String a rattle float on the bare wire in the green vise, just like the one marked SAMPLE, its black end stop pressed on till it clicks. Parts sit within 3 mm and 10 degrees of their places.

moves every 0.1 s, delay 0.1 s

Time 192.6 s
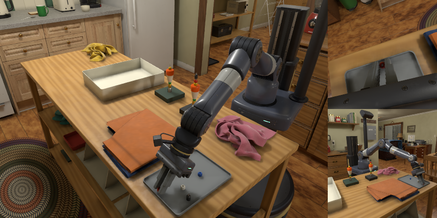C531 R496647378455583467441500580014e569571462

R502462529500506500500
R503467541500508500500
R504475549500509500500
R504480553500510500500
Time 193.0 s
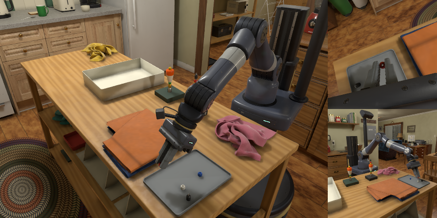C531 R497634394451583471449500586014e574554473

R504484554501510500500
R504485555501511499500
R505485555500511499500
R505485556500512500500
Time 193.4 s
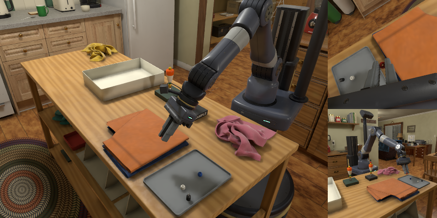C531 R498627417448583479464501593014e580541486

R505485555501512500500
R504485555501513500500
R504485555501513500500
R504485555500513500500
